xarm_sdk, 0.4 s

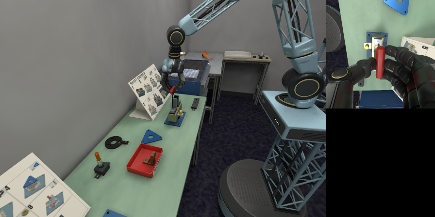R 703 34 1125, 7 -7 -99, 99 -11 8, 12, tips 0 -19 176, 30 16 177, 0 16 177, -30 16 178. Camera 573 858 1511, 19 -82 -53, -98 -20 -4
arm.set_servo_cartesian([702.9, 34.4, 1125.2, 175.5, 3.5, 83.2])
arm.set_gripper_position(68)
arm.move_thumb(0.0, -19.2, 175.9)
arm.move_index(30.3, 15.7, 177.4)
arm.move_middle(0.0, 16.2, 177.2)
arm.move_ring(-30.3, 16.1, 177.5)

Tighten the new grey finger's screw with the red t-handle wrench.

arm.set_servo_cartesian([700.9, 32.4, 1125.8, 175.8, 3.5, 121.7])
arm.set_gripper_position(0)
arm.move_thumb(0.0, 3.0, 165.9)
arm.move_index(30.3, 2.4, 172.0)
arm.move_middle(0.0, 6.1, 173.2)
arm.move_ring(-30.3, 2.6, 172.0)
